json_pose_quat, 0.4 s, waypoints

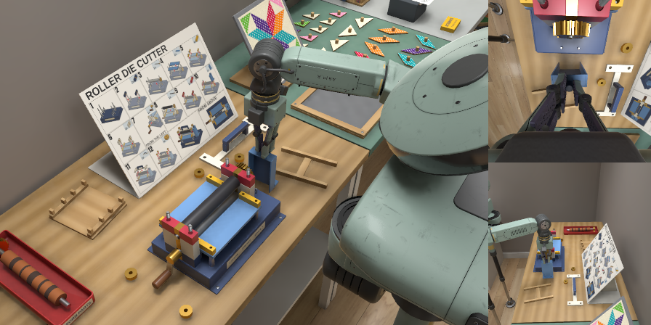R 591 -227 147, 0 0 -100, 100 2 0, 12. Base. Camera 58 607 1022, 42 -60 -68, -81 -58 1
{"arm": {"position": [0.591, -0.227, 0.147], "rotation": [0.001, 0.700, 0.714, -0.002], "gripper": 0.012}, "base": [0.000, 0.000, 0.000]}

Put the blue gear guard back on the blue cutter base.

{"arm": {"position": [0.592, -0.182, 0.202], "rotation": [0.001, 0.709, 0.706, -0.002], "gripper": 0.000}}
